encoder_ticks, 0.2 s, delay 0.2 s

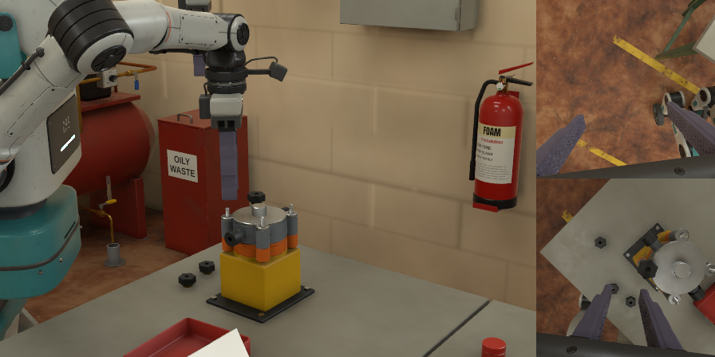R joints 135 16 -117 91 -47 81 62, 428 -55 168, 0 0 -100, -1 -100 0, 42. L joints 3 136 10 87 136 -102 5, 351 445 296, 0 0 -100, 0 -100 0, 128. Torso joints 229. Camera 484 -1299 572, 1 95 -30, 100 -1 -2
3581,2232,722,3087,1514,2966,2750,42,2077,3593,2159,3033,3597,890,2102,128,229

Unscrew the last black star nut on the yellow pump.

3633,2191,619,2967,1604,2994,3139,42,2077,3593,2159,3033,3597,890,2102,128,229
